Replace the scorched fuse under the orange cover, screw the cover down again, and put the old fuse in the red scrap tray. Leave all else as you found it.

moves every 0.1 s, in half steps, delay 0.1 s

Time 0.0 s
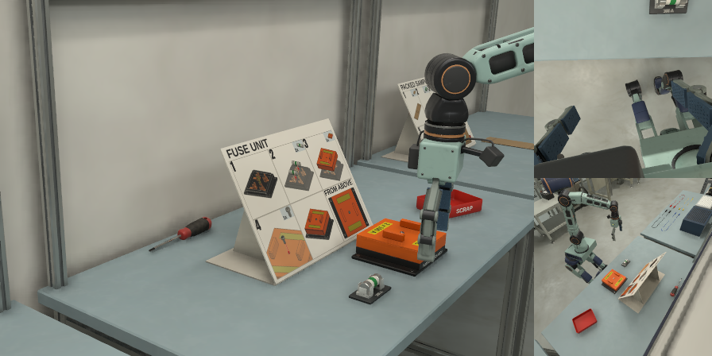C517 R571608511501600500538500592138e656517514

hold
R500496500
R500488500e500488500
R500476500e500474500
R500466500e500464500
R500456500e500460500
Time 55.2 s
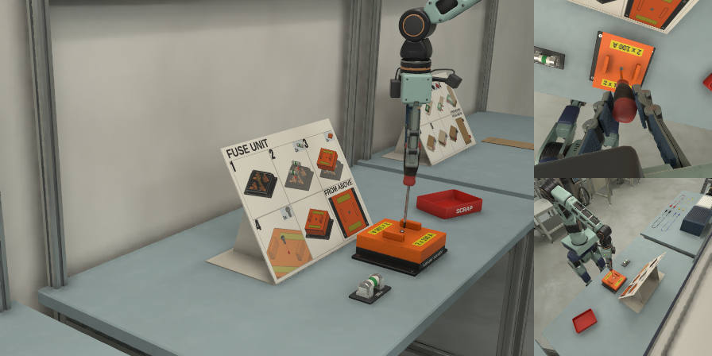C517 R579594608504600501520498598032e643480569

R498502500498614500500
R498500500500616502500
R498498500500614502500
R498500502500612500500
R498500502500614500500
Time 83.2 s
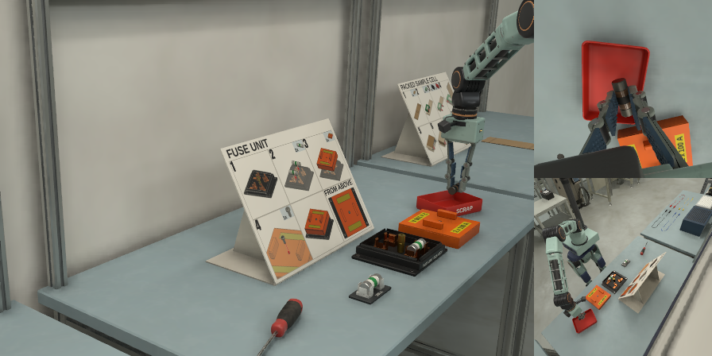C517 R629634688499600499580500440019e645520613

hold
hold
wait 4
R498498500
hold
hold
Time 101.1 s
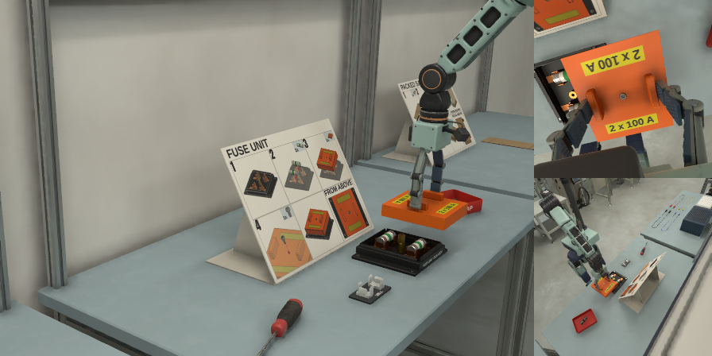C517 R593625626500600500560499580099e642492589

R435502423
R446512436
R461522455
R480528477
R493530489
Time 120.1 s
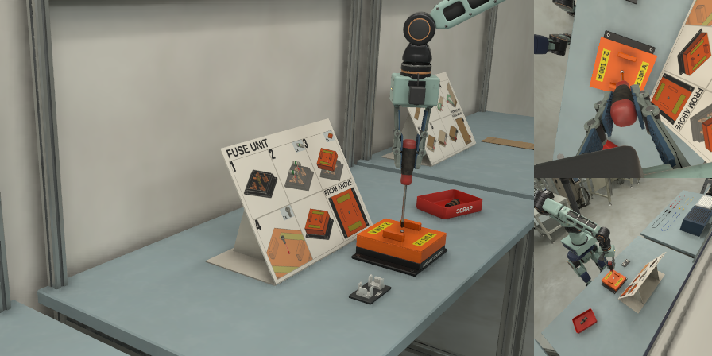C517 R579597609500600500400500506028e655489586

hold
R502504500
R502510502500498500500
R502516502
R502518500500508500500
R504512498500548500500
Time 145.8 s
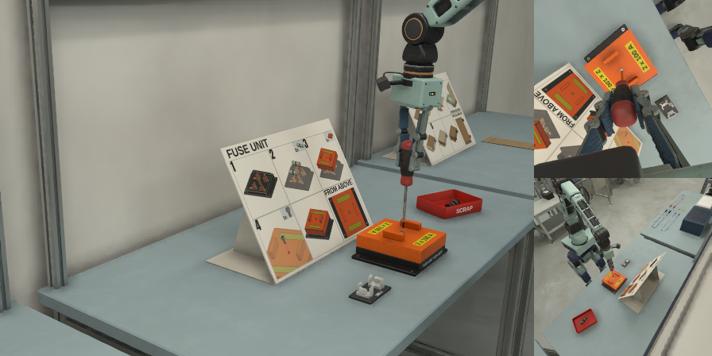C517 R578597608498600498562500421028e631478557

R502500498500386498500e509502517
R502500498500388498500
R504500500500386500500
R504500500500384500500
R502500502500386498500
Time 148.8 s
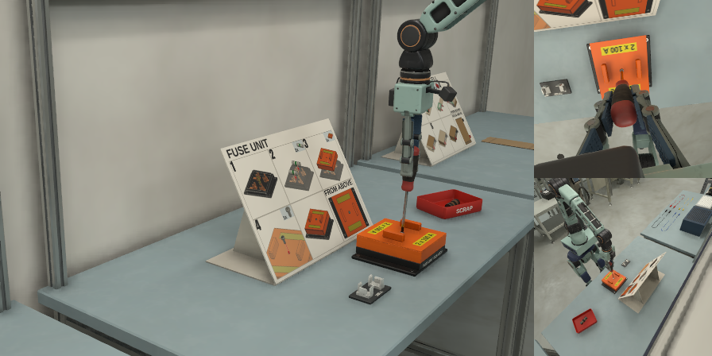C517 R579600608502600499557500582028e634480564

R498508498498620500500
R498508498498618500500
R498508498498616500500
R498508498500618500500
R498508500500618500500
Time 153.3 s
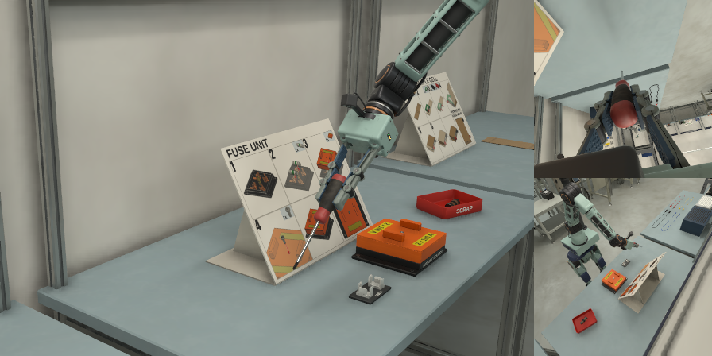C517 R531601550453565441578500438028e619488571

R444532434477484516500
R446536434477486516500
R452550441479486515500
R458566445481488513500
R461582451481490511500
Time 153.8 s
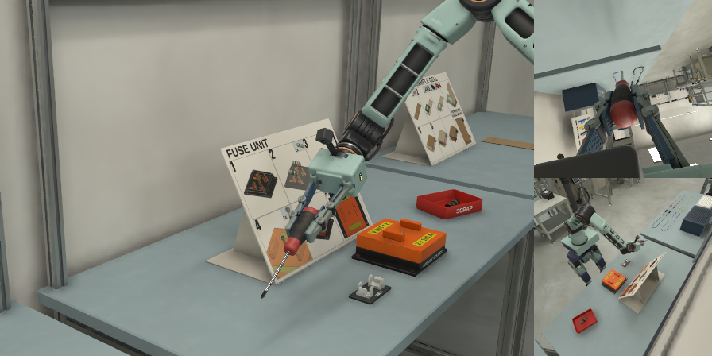C517 R516612533455544422587500450028e603508585

R469588462485492507500
R482582475492494505500
R491574485496498504500
R500564498
R504554506
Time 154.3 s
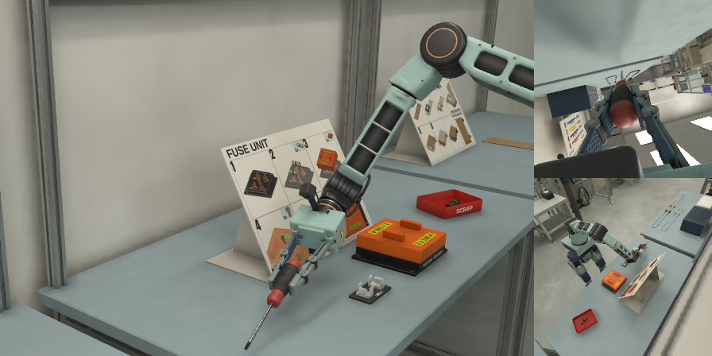C517 R510633525458533416589500455028e590536592

R507550511
R505546510
R503542508
R502536504502500498500
R502524502
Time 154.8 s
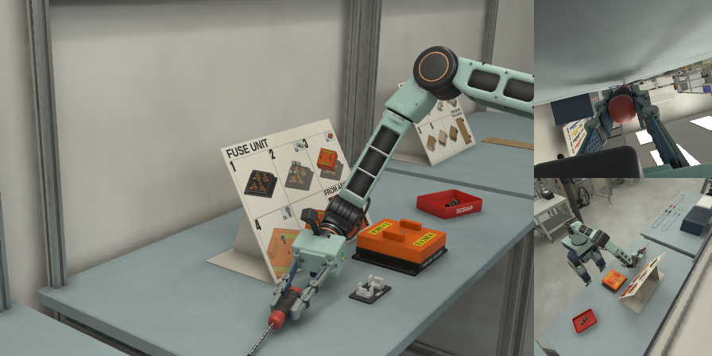C517 R511646528457532416589500455028e588548594

R502514500502500498524
hold
R500502500
hold
hold
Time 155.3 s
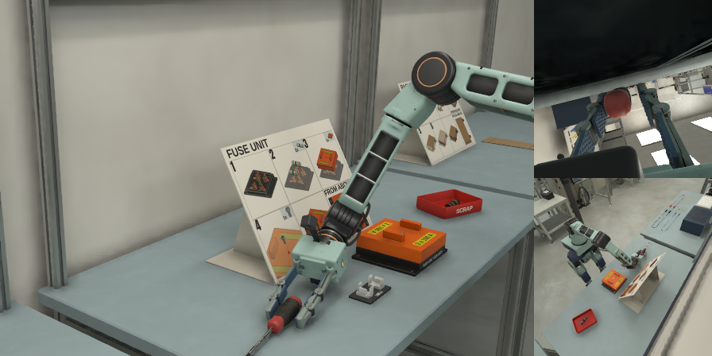C517 R511648528458533416589500455052e587551594

R500500500
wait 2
R500498500510500497500
R500494500521500491500
R500492500529500484500
R498492500535500480500
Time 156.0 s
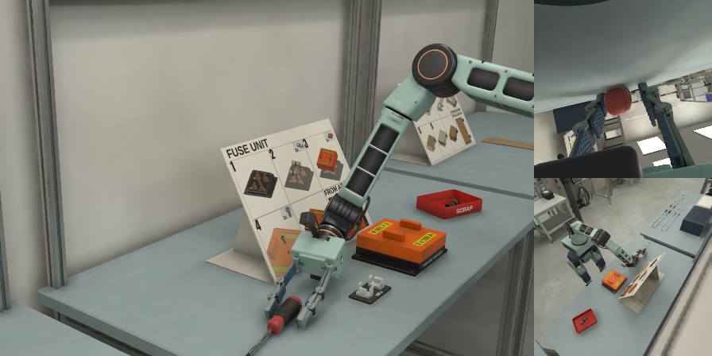C517 R511648528459541419589501455052e587545591

R498494500542500479500
R498494500542500479500
R498494500540500479500
R498494500542500479500
R496496498541500481500
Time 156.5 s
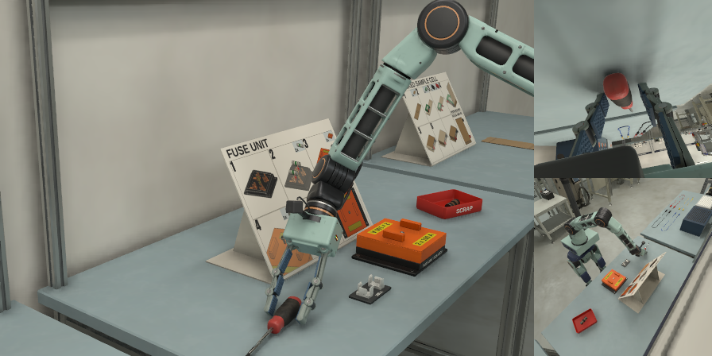C517 R511646528470574440589500455052e582522569

R496498498541500481500
R496502500542500479500
R498504498542500479500
R496504498542500479500
R496504498540500479500
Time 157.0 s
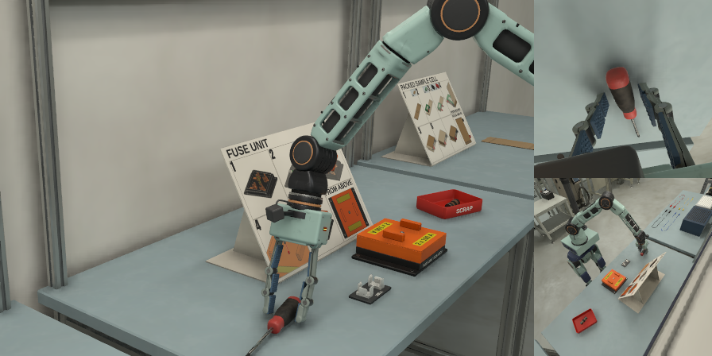C517 R511646528487595473589500455052e577514535

R498506498535500482500
R500506498527500488460
R502504500515500493460
R502502502504500498460
R500502502500500500461
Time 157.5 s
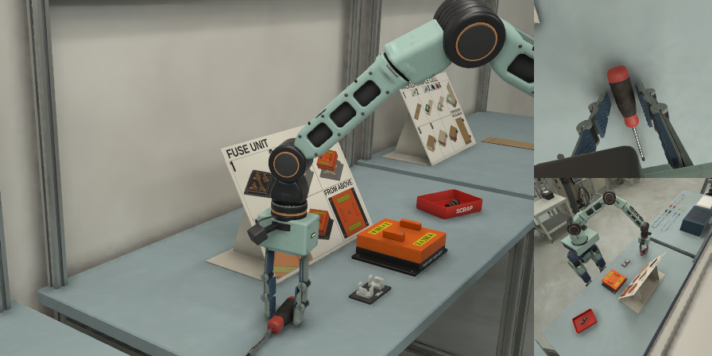C517 R511647527500600500589500455038e576521513

hold
hold
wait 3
R500496500
R500488500
R500470500
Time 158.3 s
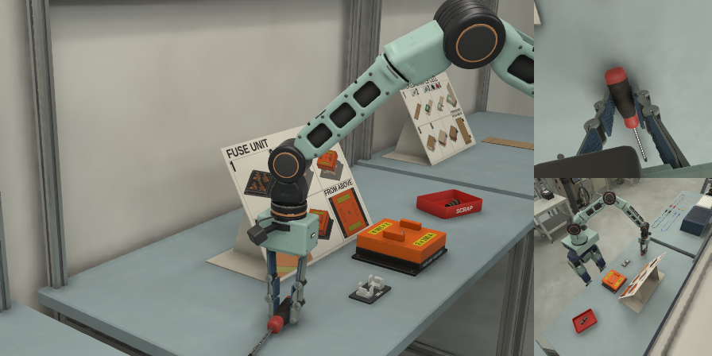C517 R511647527500600500589500455029e576521513

R500456498
R500442498
R500436500
R500448500
R500466500
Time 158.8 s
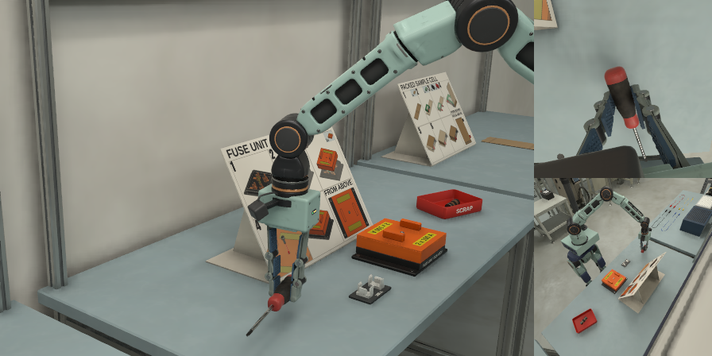C517 R511634527499600500589501455029e581513513

hold
R500494500
hold
hold
B501501500
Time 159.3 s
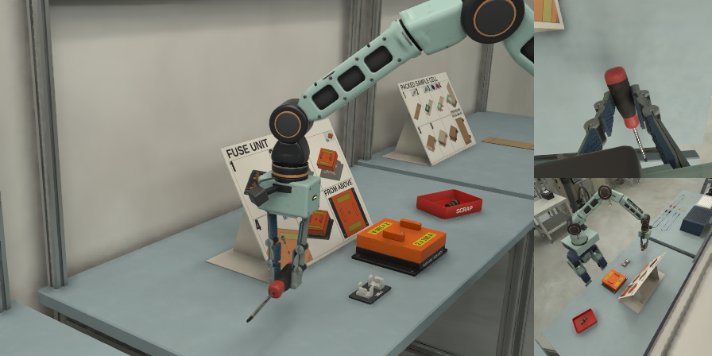C517 R511630527500600500589500455029e582511513

B505504500
B512510500
B521518500
B529524500
B534529500
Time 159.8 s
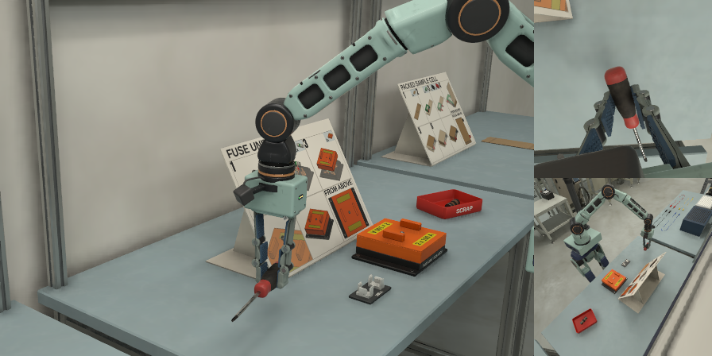C517 R502630527499600500589501455029e576511513

B537531501
B538533501
B538532500
B535530500
B530525500
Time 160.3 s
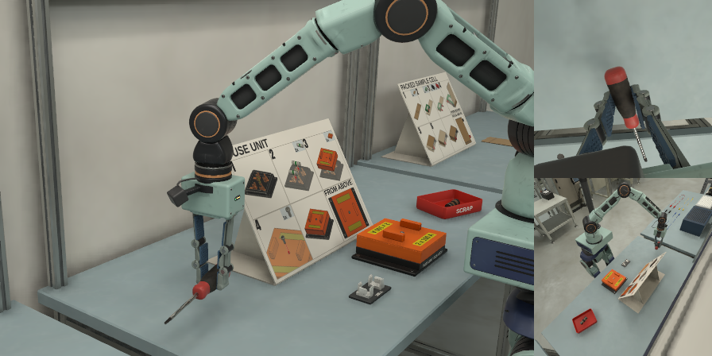C517 R475630525500600500589500455029e550511511

B523520500
B515513500
B507506500
hold
hold
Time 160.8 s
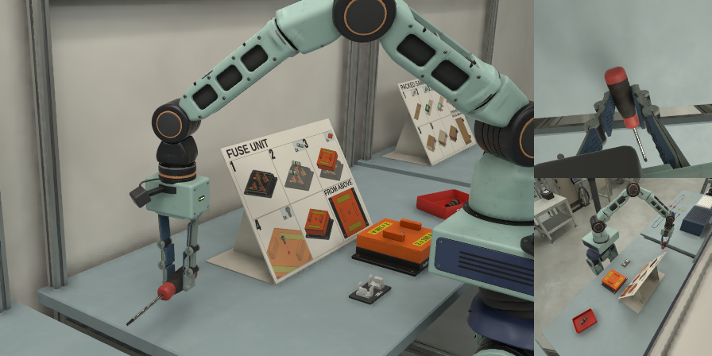C517 R463630524500600500589500455029e535511510

hold
hold
R493500514
R486500533500502500500
R472502558500506500500
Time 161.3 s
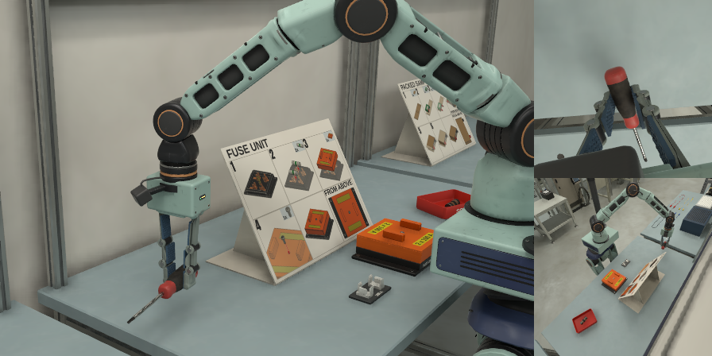C517 R463630526500600500589500455029e535512510

R463504578502508498500
R456502591502508498500
R455502595502508500500
R457502597502508502500
R463502598504508502500
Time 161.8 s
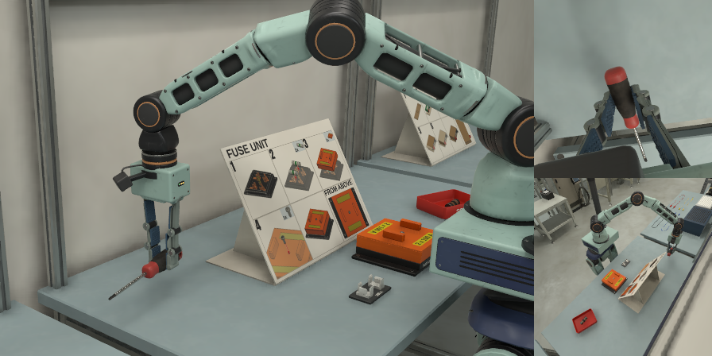C517 R451631548502600502586499448029e526522522

R471502602504508504500
R479502605503508508500
R487500607505508508500
R493498606507508509500
R503500606506506506500
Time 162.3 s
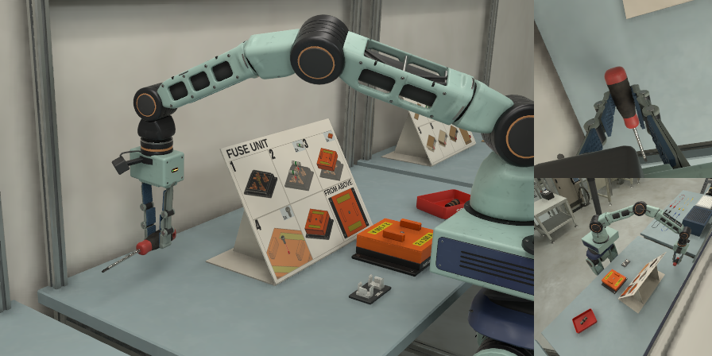C517 R445631577498600506581505442029e522532538

R513502603504504506500
R525504600
R537506599502502502500
R543508599
R543508597
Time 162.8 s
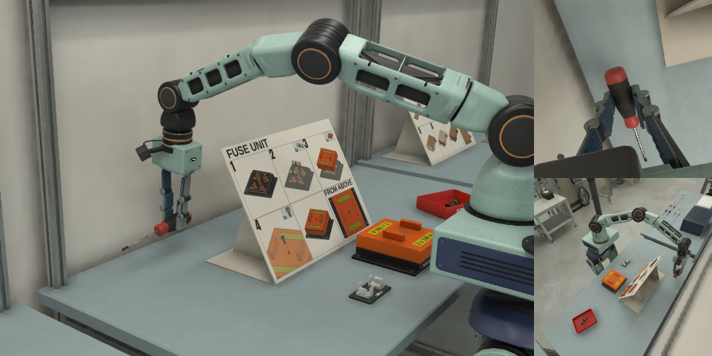C517 R451632605494600508579510440029e524534552

R542512593
R536518585
R529528574
R522536560
R513540541
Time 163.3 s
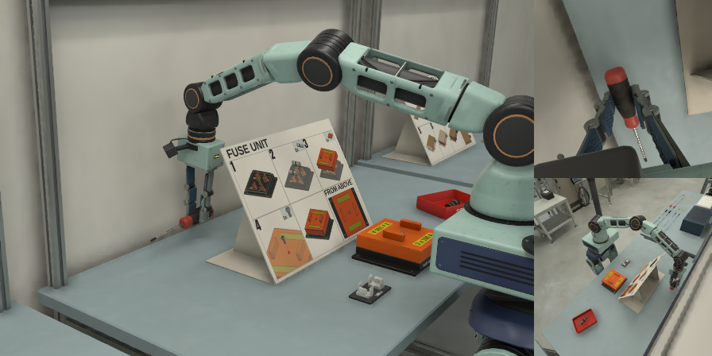C517 R461638628494600508579509440029e528539568

R506542526
R501536512
R498528504
R498518502
R500510500500500500514
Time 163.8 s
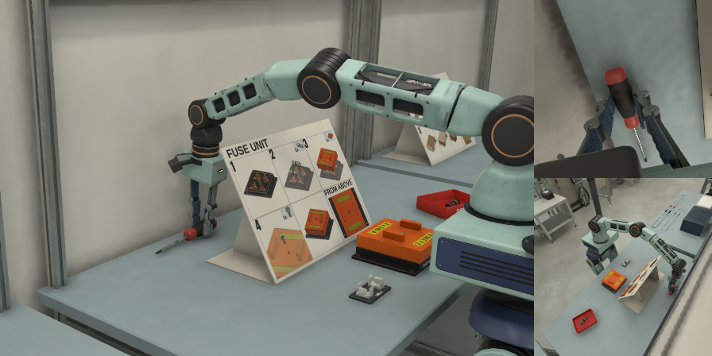C517 R462647633494599508579510440029e528549573

hold
R500506500
hold
hold
hold
R502494500
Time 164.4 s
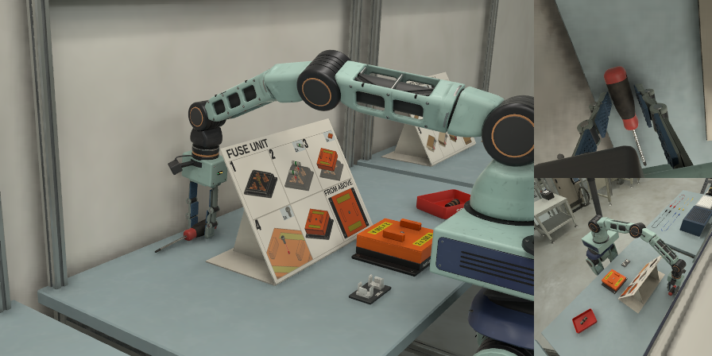C517 R462648633494599508579510440043e528550573

R502482498
R500462496
R503446492
R503430488
R503418484
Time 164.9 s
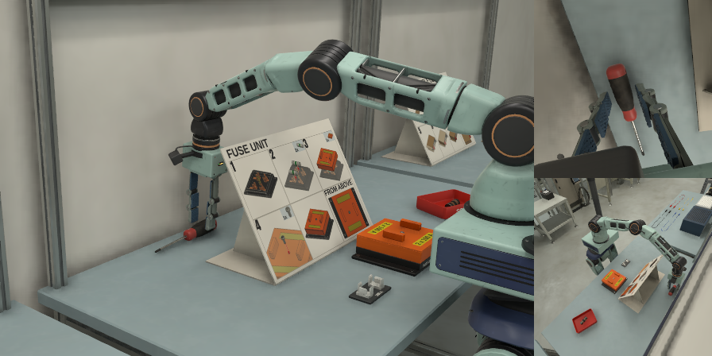C517 R462641632494599508579510440043e529543572

R503406478
R506402474500500498500e508440466
R504400472e508446466
R502398472
R504400474
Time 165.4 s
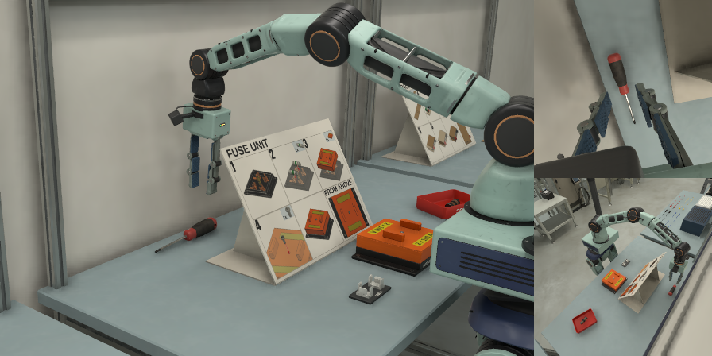C517 R463615626494599509579510440043e531526563

R506402474
R506402470
R506404464
R513416455
R518424443
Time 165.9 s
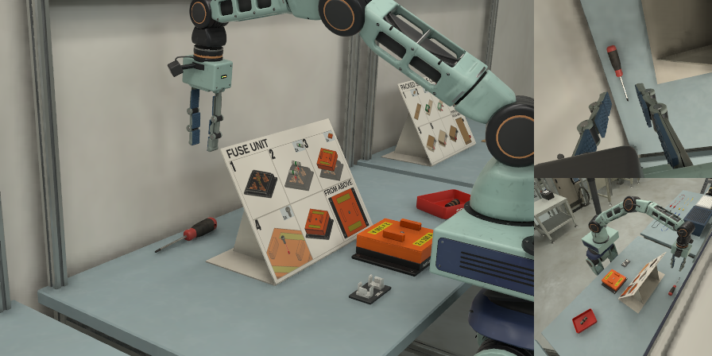C517 R465588618494599509579510440043e537512557

R523430429
R527436424
R533446422498492498500
R541456421496484496527
R550470419492474493500
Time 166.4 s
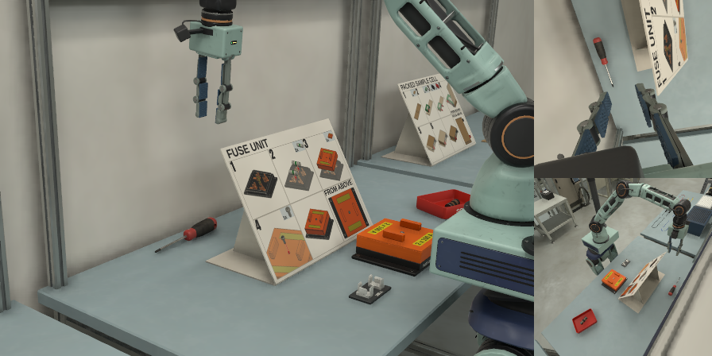C517 R472570600494599508581510442043e548496543

R556482420493466491500
R555490424493464491500
R553494429493464491500
R540496449494474494500
R522498469496484494500
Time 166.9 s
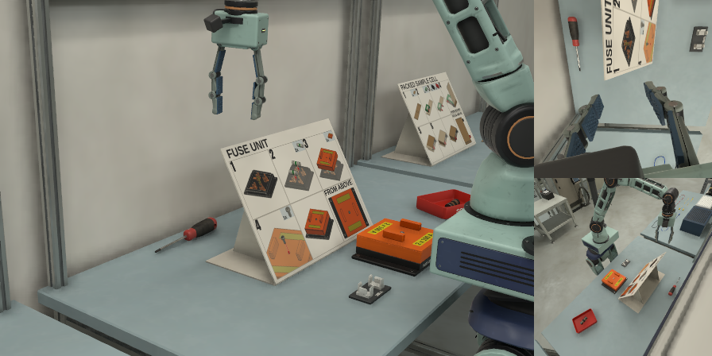C517 R487564578498600502595503468070e564483535

R509500485
R502500496498498498500
hold
hold
hold
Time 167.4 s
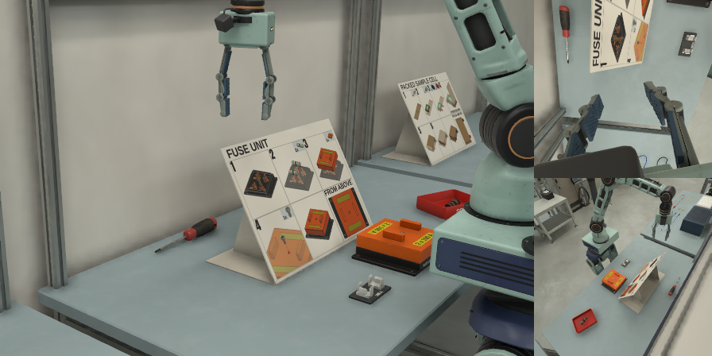C517 R490564574500600500597500475070e567482534

hold
R502500500
hold
hold
hold
hold
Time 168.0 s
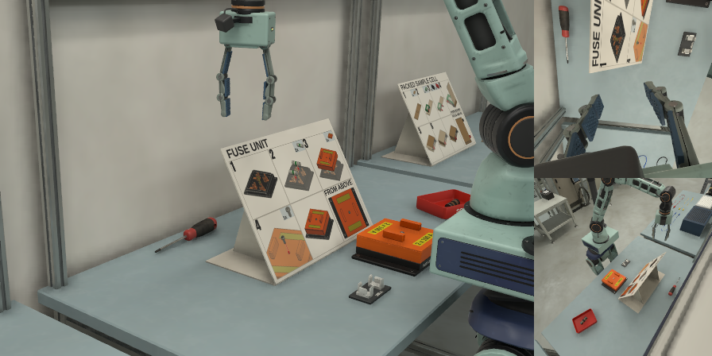C517 R490564574500600500597500475070e567482534

hold
hold
hold
hold
hold
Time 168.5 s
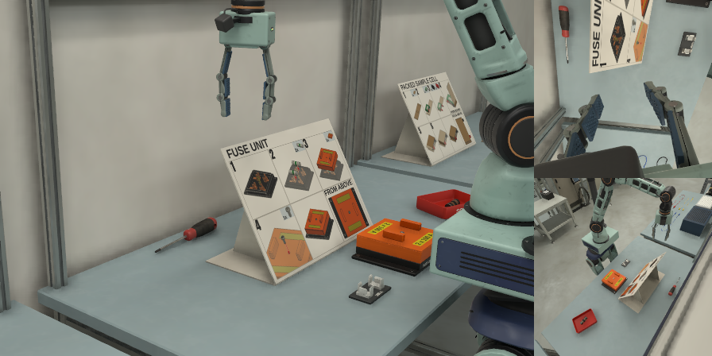C517 R490564574500600500597500475070e567482534

done
